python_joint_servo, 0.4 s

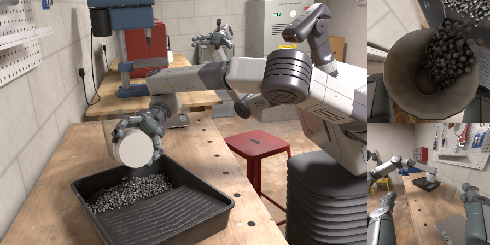R joints 50 51 33 110 -57 86 -120, 464 -340 319, 44 90 -7, 90 -42 13, 126, tips 0 -75 146, 12 74 147, -12 74 147. L joints 144 11 -124 70 -124 106 -118, 784 255 156, 42 88 -21, -67 14 -73, 78, tips 0 50 145, 12 -45 146, -12 -45 147. Torso joints 88. Camera 732 981 477, -10 -93 -34, -99 12 -6
right.servo_j([0.873, 0.895, 0.569, 1.928, -0.999, 1.501, -2.088])
right.gripper.move(0.126)
right.move_thumb(0.000, -0.075, 0.146)
right.move_index(0.012, 0.074, 0.147)
right.move_middle(-0.012, 0.074, 0.147)
left.servo_j([2.519, 0.198, -2.162, 1.216, -2.164, 1.858, -2.054])
left.gripper.move(0.078)
left.move_thumb(0.000, 0.050, 0.145)
left.move_index(0.012, -0.045, 0.146)
left.move_middle(-0.012, -0.045, 0.147)
torso.move(0.088)

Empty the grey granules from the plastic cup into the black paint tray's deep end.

right.servo_j([0.875, 0.897, 0.566, 1.927, -0.999, 1.500, -2.088])
left.servo_j([2.586, 0.231, -2.166, 1.399, -2.114, 1.953, -1.972])
left.gripper.move(0.064)
left.move_thumb(0.000, 0.033, 0.144)
left.move_index(0.012, -0.033, 0.146)
left.move_middle(-0.012, -0.033, 0.146)
